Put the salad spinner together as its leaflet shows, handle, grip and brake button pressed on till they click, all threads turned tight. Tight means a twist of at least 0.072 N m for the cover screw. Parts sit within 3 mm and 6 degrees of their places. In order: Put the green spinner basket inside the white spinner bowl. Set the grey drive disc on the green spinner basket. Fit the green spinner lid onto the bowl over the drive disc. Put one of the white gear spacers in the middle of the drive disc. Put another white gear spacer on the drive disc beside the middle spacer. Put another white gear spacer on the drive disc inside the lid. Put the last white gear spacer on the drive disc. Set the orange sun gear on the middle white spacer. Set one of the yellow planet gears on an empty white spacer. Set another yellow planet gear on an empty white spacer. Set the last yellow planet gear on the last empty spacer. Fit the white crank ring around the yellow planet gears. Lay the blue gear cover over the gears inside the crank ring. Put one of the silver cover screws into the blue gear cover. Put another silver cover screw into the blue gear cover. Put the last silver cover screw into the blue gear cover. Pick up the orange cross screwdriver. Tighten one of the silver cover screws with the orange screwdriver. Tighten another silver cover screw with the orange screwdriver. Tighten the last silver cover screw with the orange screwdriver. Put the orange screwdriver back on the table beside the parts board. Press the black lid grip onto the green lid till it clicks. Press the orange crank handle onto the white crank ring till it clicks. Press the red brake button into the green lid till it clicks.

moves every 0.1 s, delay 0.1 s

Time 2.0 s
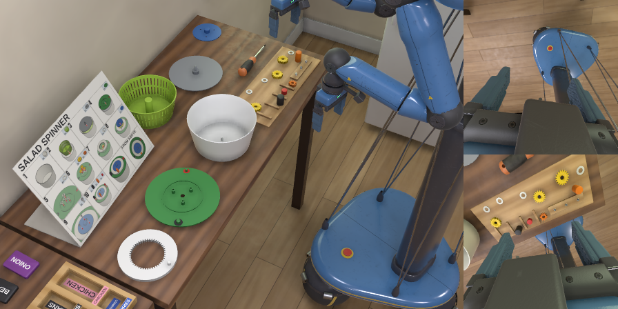C548 R539813667500600500570500572094e614778655 L570840587500600500570500572094e636787543

hold
R506503504500500501500
R515507510501500504500
R527513518501500504500
R538517524501500502500
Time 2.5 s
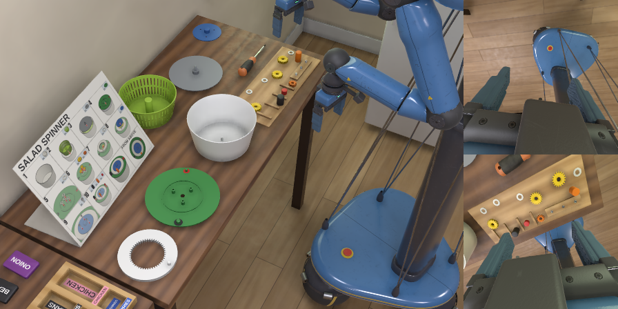C548 R543815670496600501570502572094e618781656 L570840587500600500570500572094e636787543

R545520528
R547522530500500499500
R547522530500500498500
R547522529499500497500
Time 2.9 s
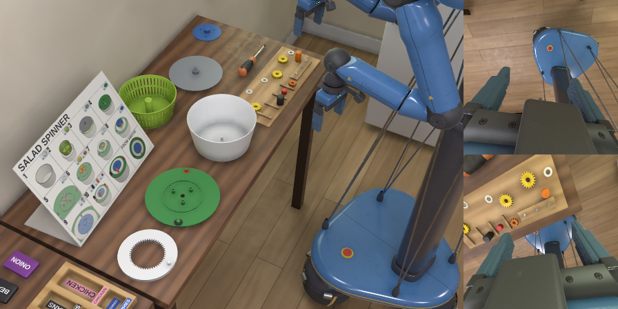C548 R565825685496600501570502572094e638792658 L570840587500600500570500572094e636787543

R546521528499500497500
R545520527500500497500
R538517523
R528513518
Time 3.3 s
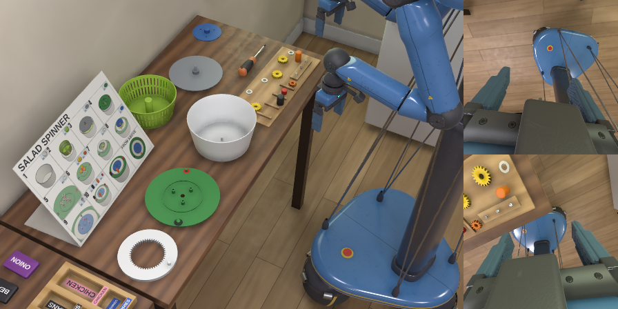C548 R584834696500600500570500572094e651796658 L570840587500600500570500572094e636787543

R517508511
R507503504
hold
hold
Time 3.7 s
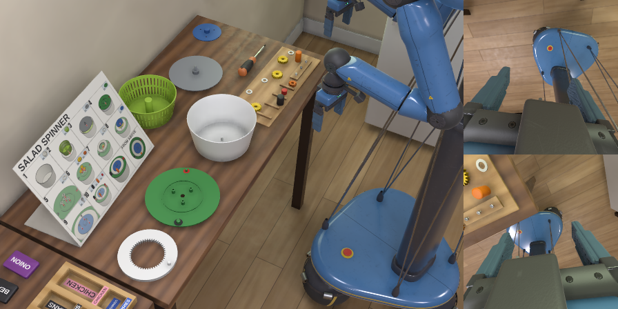C548 R588836699500600500570500572094e654797658 L570840587500600500570500572094e636787543

hold
hold
B502503502
B506510506
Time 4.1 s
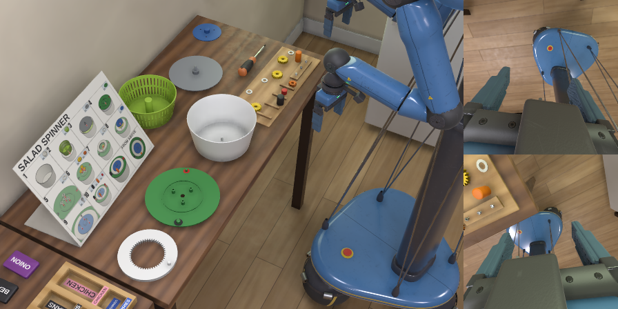C548 R588836699500600500570500572094e653797658 L570840587500600500570500572094e636787543

B511519511
B517529516
B522538521
B527546525
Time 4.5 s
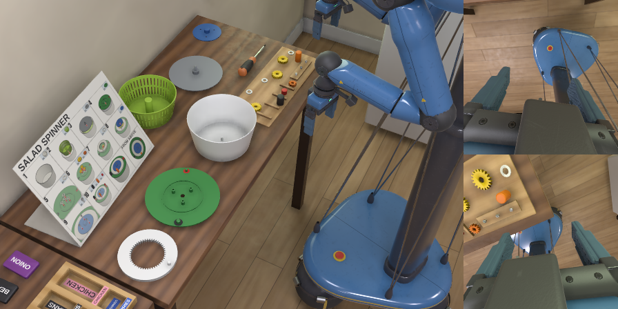C548 R571836693499600500566500575094e637797654 L558840580500600500566500575094e625787539

B529551529
B531554531
B532556532
B532556532
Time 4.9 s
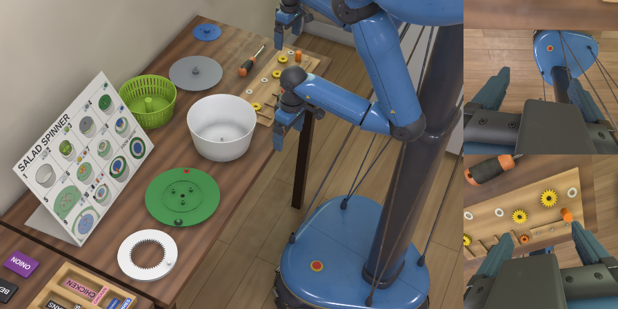C548 R534836677500600500559500581094e605797645 L532840563500600500559500581094e604787529

B530555531
B529551529
B527546527
B523540524
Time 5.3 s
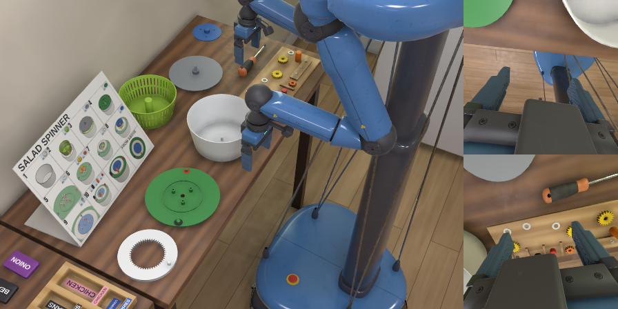C548 R502836658500600501551499586094e576797633 L510840544500600500551500586094e585787517

B518533519
B514524513
B509514508
hold
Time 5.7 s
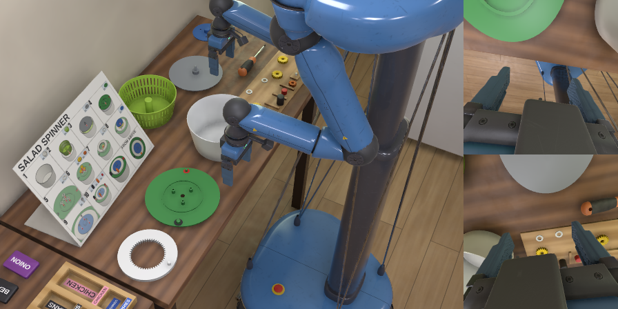C548 R486836647500600501547499588094e561797626 L500840534501600500548499588094e576787511

hold
hold
hold
hold
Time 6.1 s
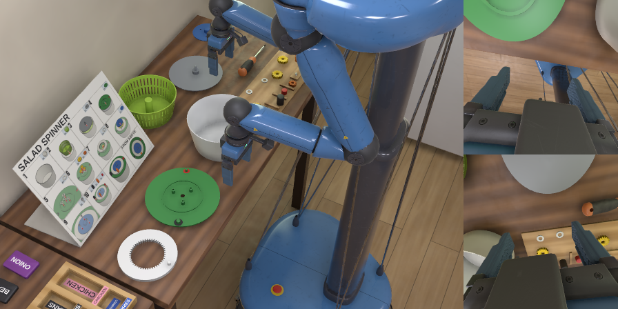C548 R488836648500600500547500588094e562797626 L501840535500600500547500588094e576787511

hold
R490507508500500500460 L490496509501501500460 B500500500
R482516519500500500460 L483490521501502501460
R474523529500501500460 L473490536501503501460
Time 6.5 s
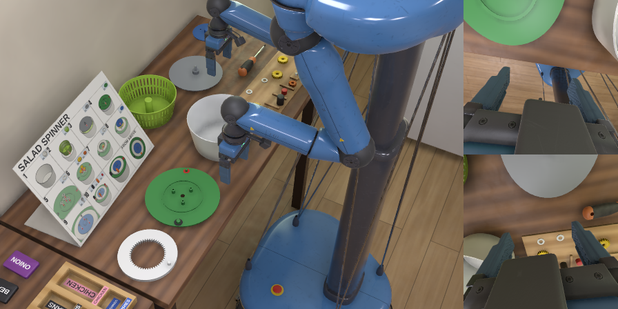C548 R484838650500600500547500588094e560796627 L498839537500600501548499588094e574788510

R468528536500501500460 L464494547501504502500
R465530538500501500470 L458497551502505502500
R465529536 L457498552503505502466
R472522529 L457499552503504502500
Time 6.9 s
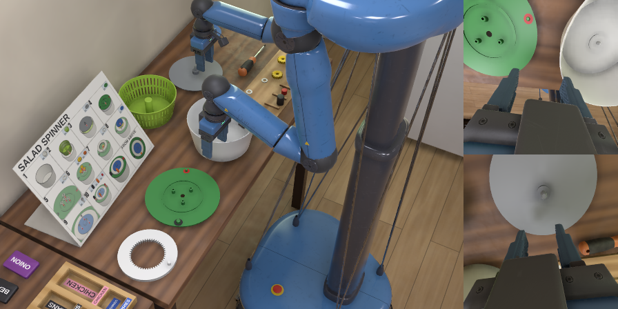C548 R469852667501600500549500587045e542788637 L479836560496600503555499584054e546798516

R481515520 L458499552502504502500
R491507510 L459499552502505502500
R498501503 L459500552503505503500
L458501552503505503500
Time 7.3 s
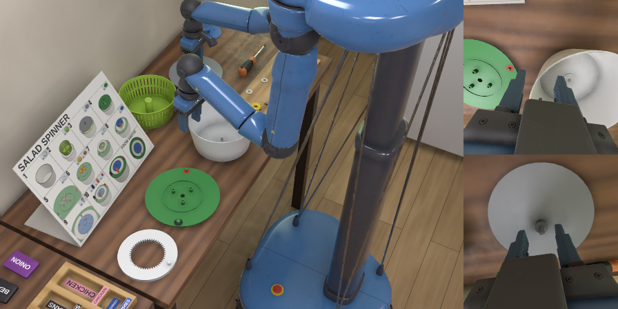C548 R463857673500600500549500587045e535783641 L460836583494600506560499580047e524799531

L458502551502505503500
L457503551502504503500
L457505552502504503500
L458507551502505503500
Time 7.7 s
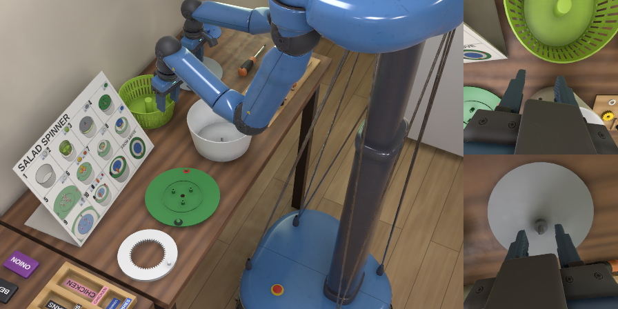C548 R463857672500600500549500587045e535783641 L442838606491599509566499576047e506792548

L461508547502505503500
L470511536502503503500
L479513523502502502500
L490510510
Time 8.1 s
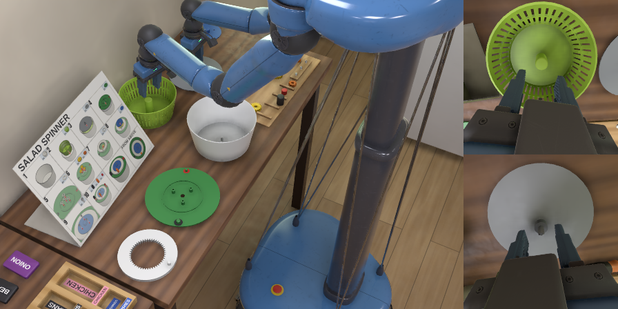C548 R463857673500600500549500587045e535783641 L428842623488599511570500572047e493782561

hold
L500501498
hold
hold
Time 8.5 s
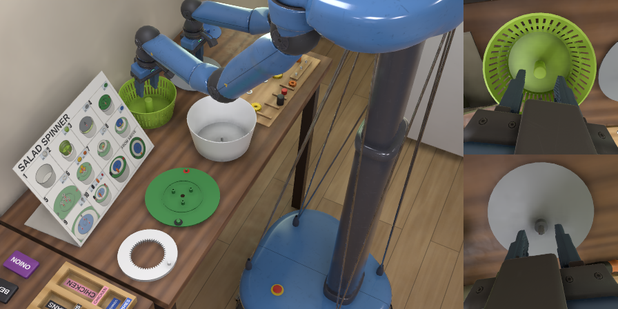C548 R463857672500600500549500587045e535783641 L427843623488599512570500572047e493782562

hold
L500503500
R500500500 L501507500
L501512499
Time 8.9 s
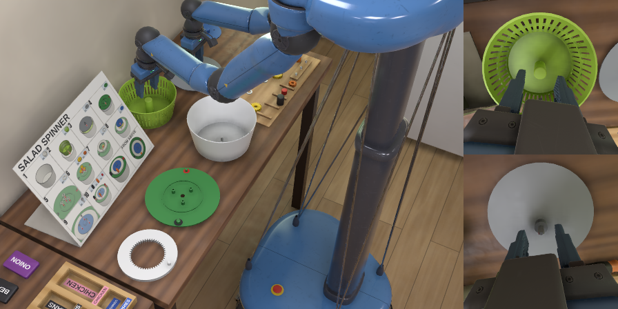C548 R463857673500600500549500587045e535783641 L427845623488599512570500572047e493782562

L501516499
L500518500
L500518500
L500518500
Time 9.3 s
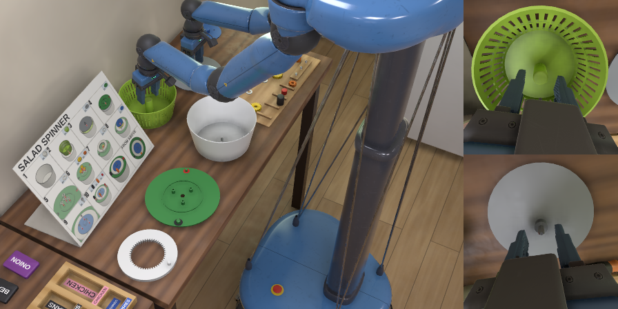C548 R463857672500600500549500587045e535783641 L427852623488599512570500572047e492781562

L500516500
L500509500
hold
hold
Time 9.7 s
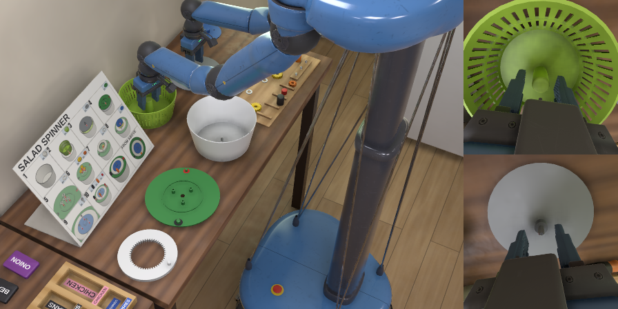C548 R463857672500600500549500587045e535783641 L427857623488599512570500572047e491780563

L501500500500500500460
L501500500500500500460
L500500500500500500460
hold
L500499500500500500466
hold
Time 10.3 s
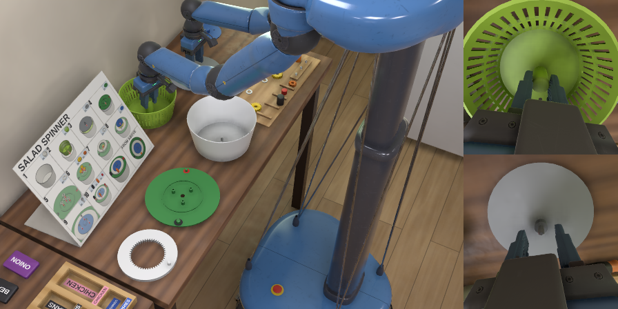C548 R463857673500600500549500587045e535783641 L427857623488599512570500572025e491780563

hold
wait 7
L500495499
L501489499
L504476498
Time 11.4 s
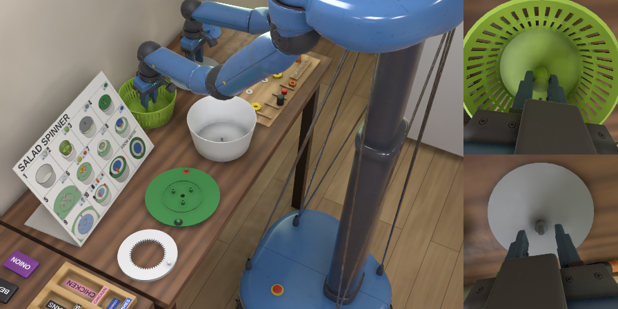C548 R463857673500600500549500587045e535783641 L427856623488599512570500572025e492781563

L509462495
L519454489
L529451484
L539455478
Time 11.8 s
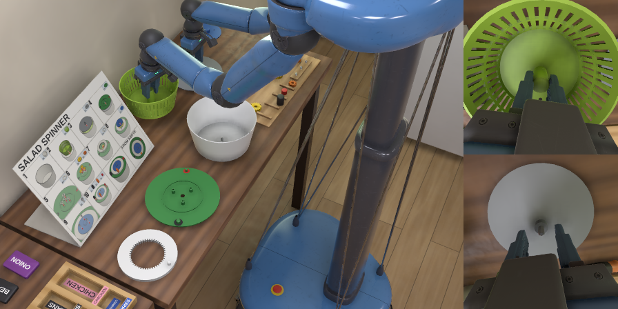C548 R463857673500600500549500587045e535783641 L433839620488598512570500572025e499788556

L546460474
L551468471
L554476470
L556482469501500501500
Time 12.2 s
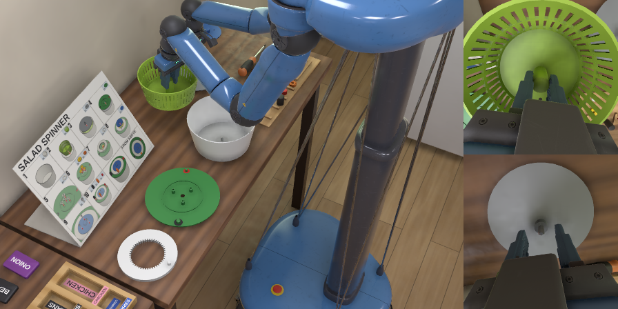C548 R463857673500600500549500587045e535783641 L453823609487598513570500572025e513795545

L556487468503500502500
L557495467
L556503469
L544517476498500499500
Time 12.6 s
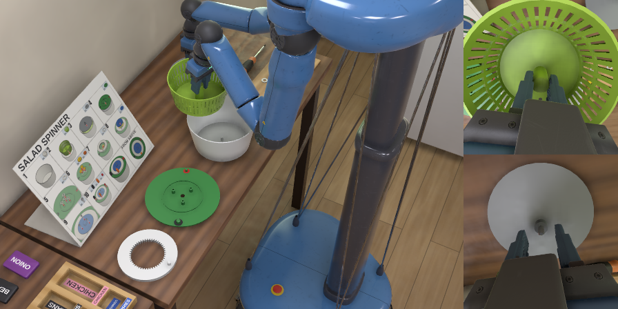C548 R463857673500600500549500587045e535783641 L478819595485598515570500572025e530800527

L528531483497500497500
L513535492
L504533498499500499500
L500531500
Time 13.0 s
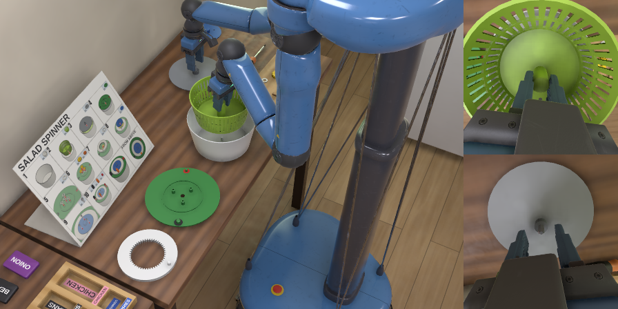C548 R464857672500600500549500587045e535783641 L489829590487598513570500572025e536799519

L500530500
L501527499
L501524499
L501514499
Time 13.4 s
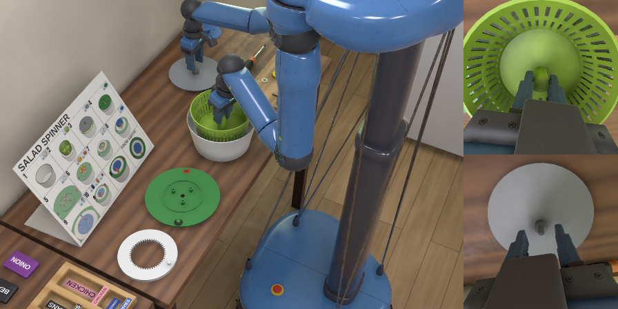C548 R463857673500600500549500587045e535783641 L489844590488598512570500572025e538799515

L500504500
hold
hold
L500504501
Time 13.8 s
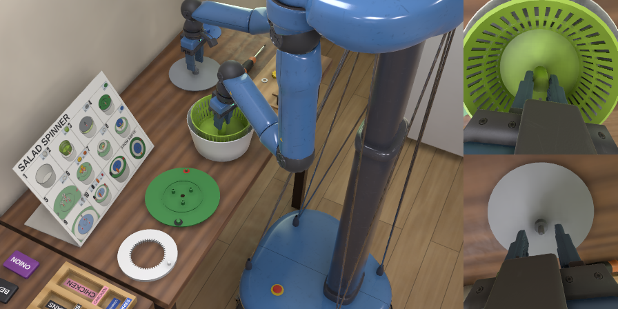C548 R463857672500600500549500587045e535783641 L488847590488598512570500572025e538799515

L501509502
L501507502
L500503501
L500505500
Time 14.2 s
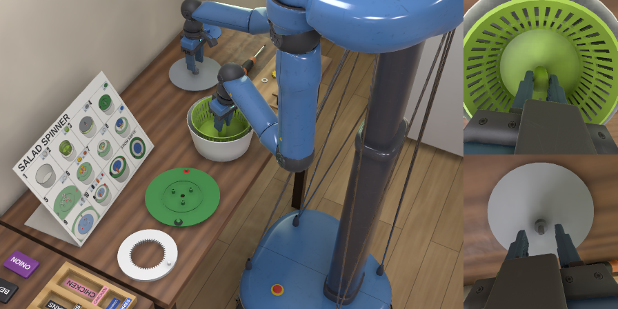C548 R463857672500600500549500587045e535783641 L489850590487598512570500572025e538799515

L500509500
L501511500
L501510500501500501500
L500506499
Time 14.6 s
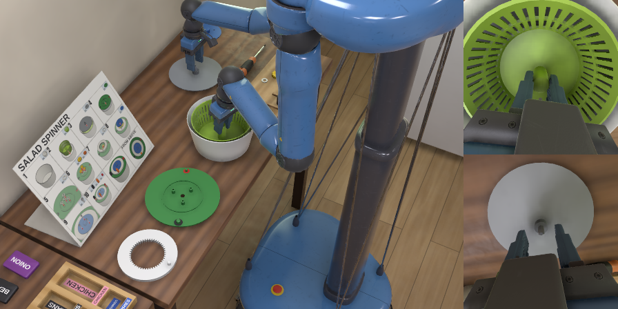C548 R463857672500600500549500587045e535783641 L489854590487598512570500572025e538799515

hold
hold
hold
L500500501500500500519
hold
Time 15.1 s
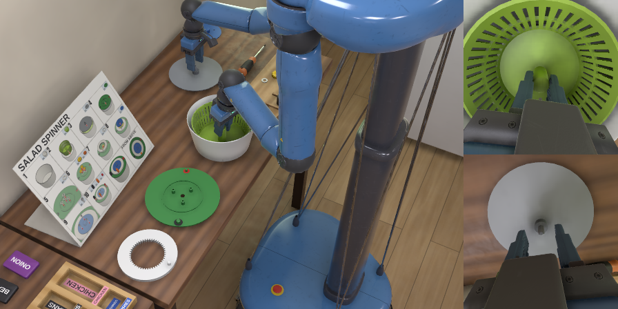C548 R463857672500600500549500587045e535783641 L489855590487598513570500572025e538799515

hold
hold
hold
hold
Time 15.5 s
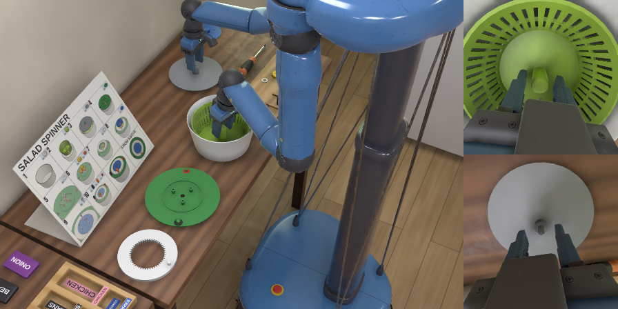C548 R463857673500600500549500587045e535783641 L489855590487598513570500572044e538799515

R500506500 L500493499
R501518500 L500482499
R501521500 L500468500
R500515501 L500457501
